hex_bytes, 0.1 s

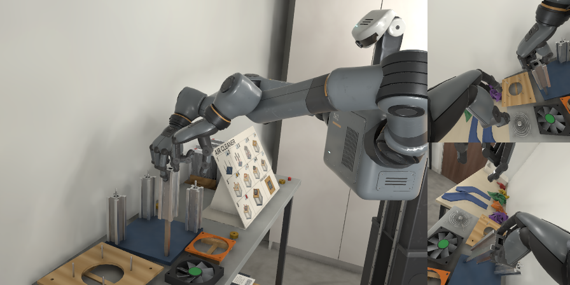R -105 422 1057, -2 100 0, -61 -1 -80, 12, tips 16 25 123, 25 62 124, 6 45 64, -14 43 56. L -39 344 906, 0 100 1, 100 0 -9, 31, tips 17 -13 124, 26 -79 125, 6 -43 74, -13 -40 67. Base. Camera 697, 2 29 96, 100 -6 0

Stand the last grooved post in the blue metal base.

8067FC8B0800800800FFF800800800800800800800800800800800800800800800800800800ACB800800800800800800800800800800800800800800800
